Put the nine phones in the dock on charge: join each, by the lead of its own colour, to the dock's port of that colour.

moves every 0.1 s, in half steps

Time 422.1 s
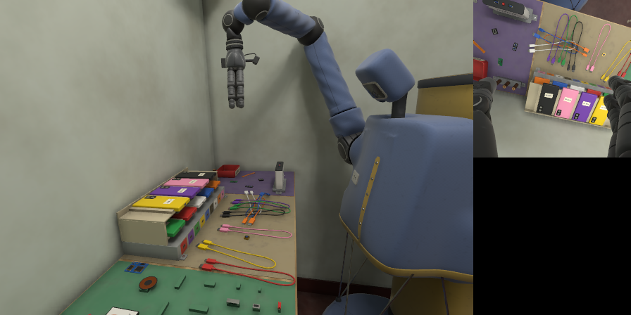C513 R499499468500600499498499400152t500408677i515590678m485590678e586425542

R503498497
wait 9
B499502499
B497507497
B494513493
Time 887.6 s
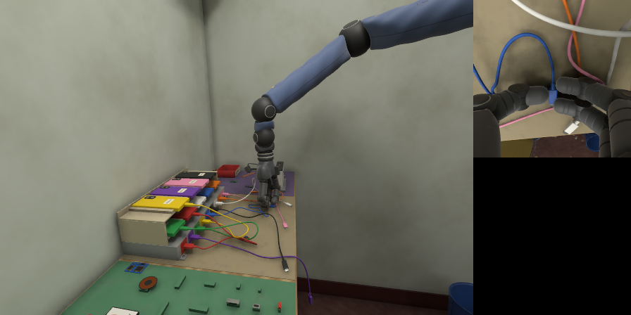C513 R525597458504600495544503590006t500485659i515514660m485513660e610449481

hold
Rm500505504
hold
R502502496505498498500
R502502496513494495500m500506504
R502502496513494495500
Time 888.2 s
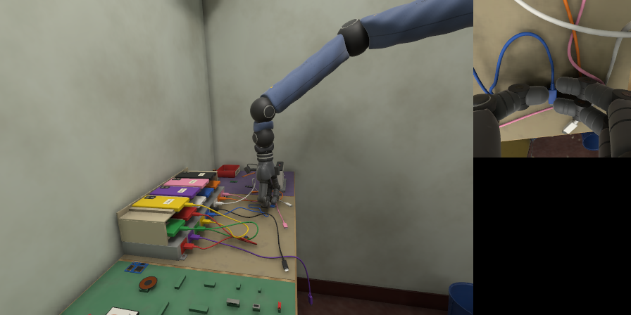C513 R525597458506600499542499591006t500485659i515514660m485513660e607448479

R501502498507494499500
R502502501502494501500
R504502502500494500500
Rm500506504
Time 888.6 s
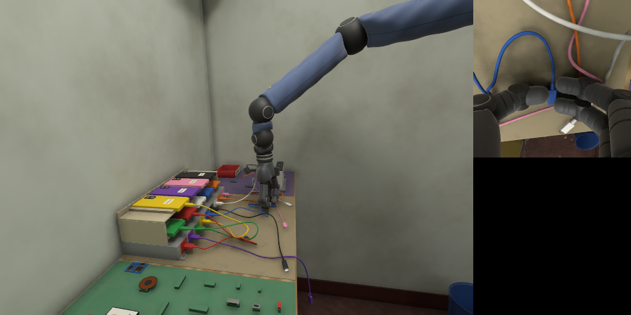C513 R525597458507600502538496592007t500485659i515514660m485514660e605447478

R503502499m500506503
Rm500499499
Rm500498498
Rm500497498
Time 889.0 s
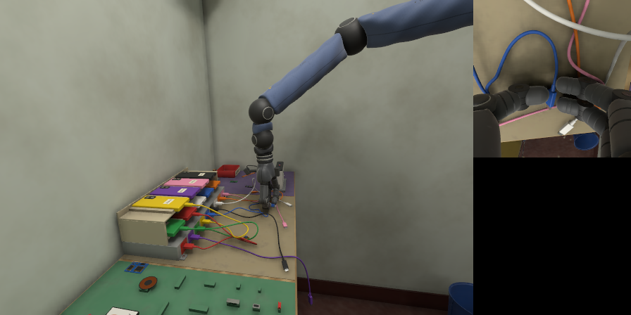C513 R525598459507600502537496593008t500485658i515514660m485516661e605447478

hold
Rm500498499
hold
hold
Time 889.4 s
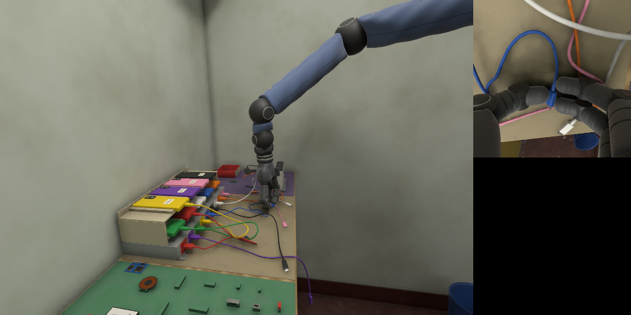C513 R525598459507600502538496593007t500485659i515514660m485514660e605447478

R501494498t500499500i500502500m500501500
R501490498
R501486498
R499484497500502500500t500499500
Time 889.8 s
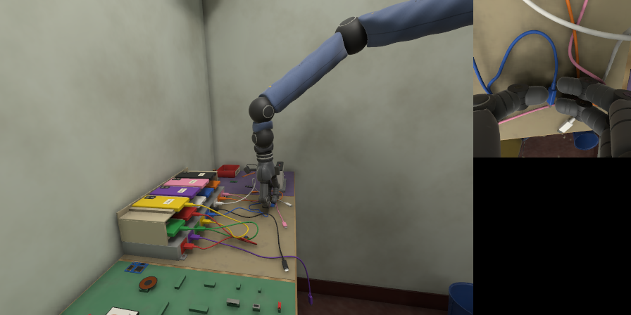C513 R525596459507600502537496593009t500484659i515515660m485515660e606446478

R496486494500522500500
R495490491500540500500t500501500m500499500
R498494495501528498500t500504499i500497499m500497499
Rt500502500i500497500m500498500
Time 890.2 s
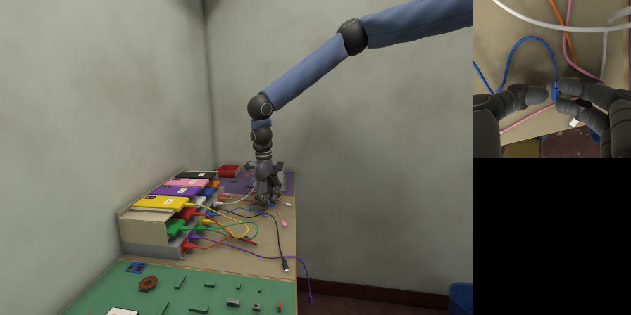C513 R524594458507600500555496584008t500485658i515515660m485514660e606448478

R500496496502502501500t500504498i500496498m500496498
R502498496t500500501i500499500m500499500
R501500498m500501500
R501504498i500501501m500501501
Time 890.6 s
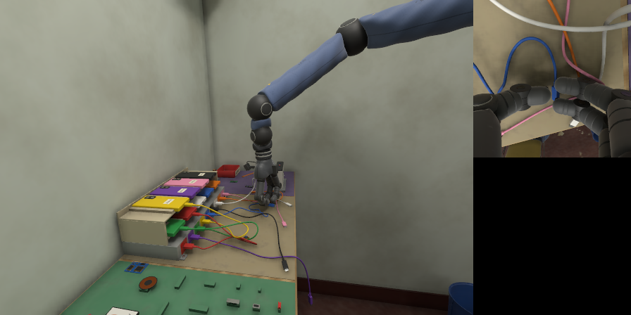C513 R524595458507600501555495583003t500486658i515512659m485512660e606448478

R501504498t500499500
R503504499
R504504502
R506504502m500501501
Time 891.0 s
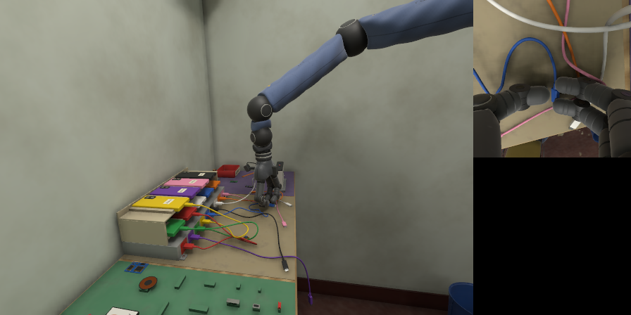C513 R524596458507600501555495583004t500486659i515513660m485512659e606448478

R505504504
R505506504m500502502
R506502502
R506498502m500501500
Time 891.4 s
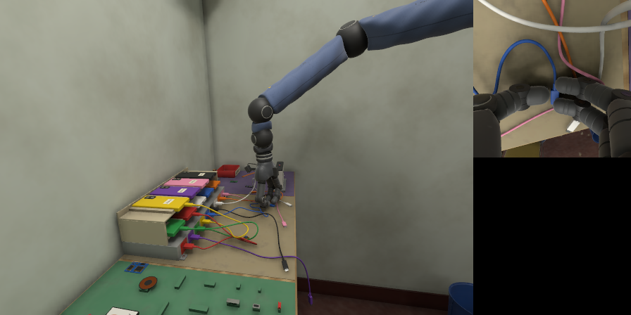C513 R525597459507600501555495583005t500486659i515513660m485512660e607449479

hold
hold
hold
R501498498500496500500
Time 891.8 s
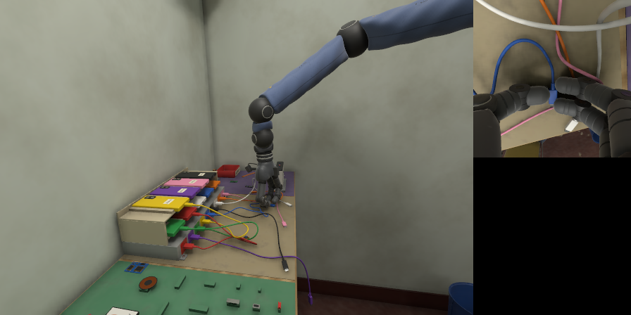C513 R525597460507600501555495583005t500486658i515513660m485513660e607449479

R502496501500494500500
R502496501500494500500m500501501
R502498501500494500500m500500501
R502498501500494500500
